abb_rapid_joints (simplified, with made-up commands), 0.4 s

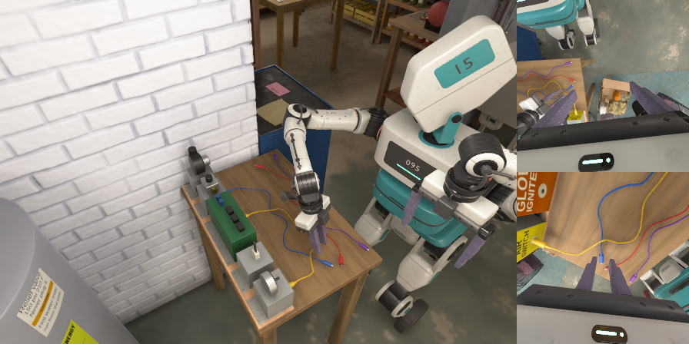R joints 106 24 -99 86 116 -78 -50, 475 -37 83, -8 24 -97, -95 -32 0, 29. L joints 146 37 -107 84 132 -113 49, 390 215 344, 0 0 -100, 0 100 0, 128. Torso joints 299. Base. Camera 935 356 994, -38 -61 -70, -83 56 -5
T_ROB_R: MoveAbsJ [105.5,24.3,-99.4,86.0,115.6,-78.4,-49.8], v10, fine, tool0;
T_ROB_R: g_MoveTo 28.8;
T_ROB_L: MoveAbsJ [145.7,36.6,-106.5,83.7,132.5,-112.5,49.2], v10, fine, tool0;
T_ROB_L: g_MoveTo 128.0;
Set_torso [299.2];
Set_base [0.0,0.0,0.0];

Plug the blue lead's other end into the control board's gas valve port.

T_ROB_R: MoveAbsJ [102.8,19.3,-99.9,83.5,114.8,-77.0,-55.7], v100, fine, tool0;
Set_base [-0.1,0.0,0.0];
